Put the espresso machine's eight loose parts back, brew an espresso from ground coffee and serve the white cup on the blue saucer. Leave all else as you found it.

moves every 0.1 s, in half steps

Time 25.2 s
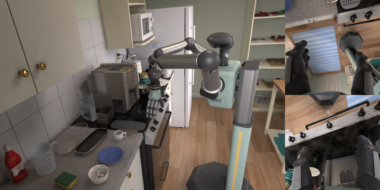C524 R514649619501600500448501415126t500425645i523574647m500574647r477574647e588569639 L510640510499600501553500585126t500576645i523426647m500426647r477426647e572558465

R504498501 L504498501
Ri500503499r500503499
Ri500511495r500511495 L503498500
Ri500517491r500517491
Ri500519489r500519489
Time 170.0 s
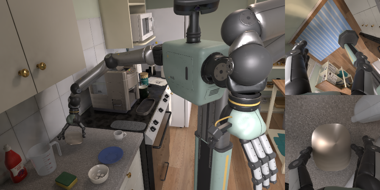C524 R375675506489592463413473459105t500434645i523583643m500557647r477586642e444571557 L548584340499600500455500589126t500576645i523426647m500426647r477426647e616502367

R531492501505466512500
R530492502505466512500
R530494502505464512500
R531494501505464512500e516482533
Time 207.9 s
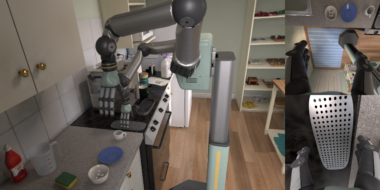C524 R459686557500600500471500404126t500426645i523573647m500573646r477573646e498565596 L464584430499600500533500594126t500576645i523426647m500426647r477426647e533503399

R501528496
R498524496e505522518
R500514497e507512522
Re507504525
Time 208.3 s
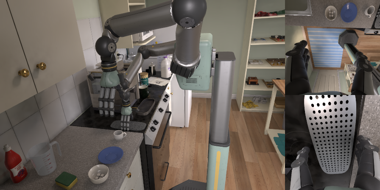C524 R459689557500600500472500404126t500426645i523573647m500573646r477573646e498569595 L464584430499600500533500594126t500576645i523426647m500426647r477426647e533503399

hold
hold
hold
hold
R498502496
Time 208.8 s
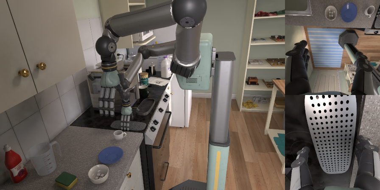C524 R459689557500600499471499404126t500426645i523573647m500573646r477573646e498570596 L464584430499600500533500594126t500576645i523426647m500426647r477426647e533503399

R497504492
hold
hold
hold
hold
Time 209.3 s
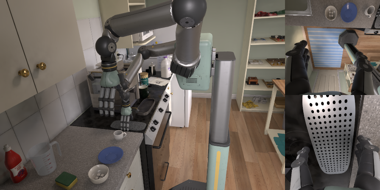C524 R459690556500600499471499404126t500426645i523573647m500573646r477573646e498570595 L464584430499600500533500594126t500576645i523426647m500426647r477426647e533503399

R500502497503498500500
R500504497
R500508497
R500512497
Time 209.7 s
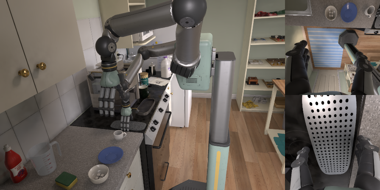C524 R459691556500600501472501404126t500426645i523573647m500573646r477573646e497571594 L464584430499600500533500594126t500576645i523426647m500426647r477426647e533503399

R500514497
R501514499 L501502496
R501500499 L502502494
Ri500499500
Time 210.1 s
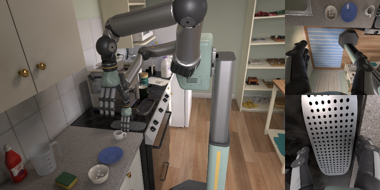C524 R459691556500600500472500404126t500425645i523574647m500574646r477573646e498571594 L465584430499600500533500594126t500576645i523426647m500426647r477426647e533503398

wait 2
L501502496
hold
Rt500503500i500497500m500497500r500497500
Rt500506500i500494500m500494500r500494500
Rm500494500
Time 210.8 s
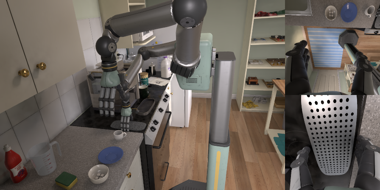C524 R459691556500600500472500404126t500427645i523571646m500572646r477571647e498571594 L465584430499600500533500594126t500576645i523426647m500426647r477426647e534503398

Rt500504500i500495500m500494500r500495500
Rt500503500i500494500m500494500r500495500
R500504497t500503500i500494500m500494500r500495500
R500506497t500503500i500494500m500494500r500495500
Rt500504500i500494500m500494500r500495500
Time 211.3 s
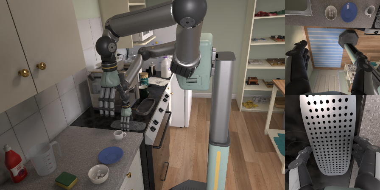C524 R459691556500600500472500404111t500433644i523562646m500562646r477562646e497572594 L465584430499600500533500594126t500576645i523426647m500426647r477426647e534503398

R501506499t500499500i500493500m500499500r500494500
Rt500501501i500498501m500498501r500499501
Rt500517504i500491502m500491502r500492502
R501506501t500532503i500485502m500484502r500486502
Rt500540501i500479502m500478502r500480502
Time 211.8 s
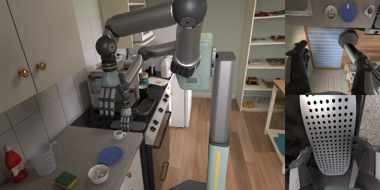C524 R459691555500600501472501404108t500435645i523561646m500561646r477561647e497572593 L465584430499600500533500594126t500576645i523426647m500426647r477426647e533503398

Ri500478502r500479502
Rt500538499i500476501m500476501r500478501
Rt500535500i500479501m500479501r500480501
R504518501t500526498m500486500r500487500
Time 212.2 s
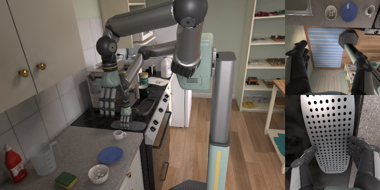C524 R458690556499600500472500404087t500447647i523552647m500552647r477552648e497571594 L465584430499600500533500594126t500576645i523426647m500426647r477426647e533503398

Rt500526498i500486500m500486500r500487500
R504516501t500527498m500485500r500486500
Rt500528497i500485500
hold
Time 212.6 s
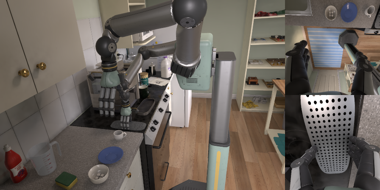C524 R458690556499600500472500404086t500448647i523552647m500552647r477552647e498571594 L465584430499600500533500594126t500576645i523426647m500426647r477426647e533503399

R500498497500500500500
R503480497501502499500
R503462497501506499500
R508454499503520500500
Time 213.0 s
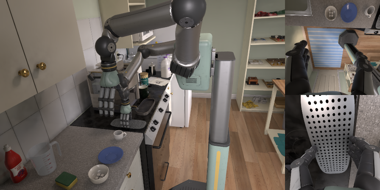C524 R459685556500600500468500405087t500448646i523552647m500552647r477552647e498568596 L464584430499600500533500594126t500576645i523426647m500426647r477426647e533503399

R513454501501532501500
R520456499500538500500
R526462504500538500500e517476553
R532470507500538500500e519480554 Le493492507
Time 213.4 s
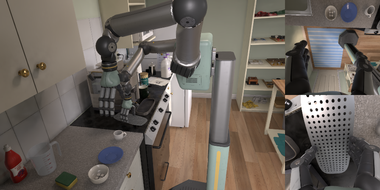C524 R464675557500600501443500418087t500448646i523552647m500552647r477552647e499563602 L465584430499600500533500594126t500576645i523426647m500426647r477426647e534503398

R536476508500538500500e519488557
R540480509500540500500e522494560
R542484513500540500500e522496560
R541490517499538499500
